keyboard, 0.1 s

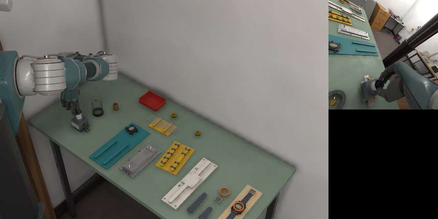R -409 1339 1457, -1 100 0, 11 0 -99, 16, tips 15 31 124, 24 62 125, 7 63 126, -10 40 63, -21 40 58. Base. Camera 2241, -1 68 74, 100 2 0

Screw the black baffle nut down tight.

> e10 x15 thumb 0 1 -1 middle 0 -1 -1 ring 0 0 -1
